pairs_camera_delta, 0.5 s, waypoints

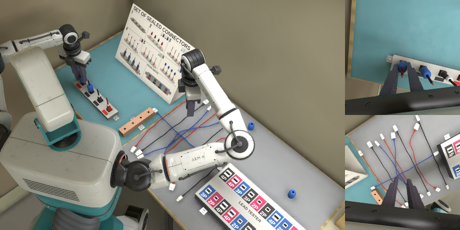R 65 -19 1350, 0 59 81, 9 81 -58, 24. L -408 -163 1630, -1 59 81, 91 35 -24, 24. Base. Camera 1278, 0 -59 -81

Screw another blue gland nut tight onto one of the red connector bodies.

R: position x=+0 y=+0 z=+0 | L: position x=+2 y=-1 z=+1 rotation rx=+0.2 ry=+35.4 rz=+47.9 grip=-11 | base forward=+0 left=+0 turn_left=+0.0
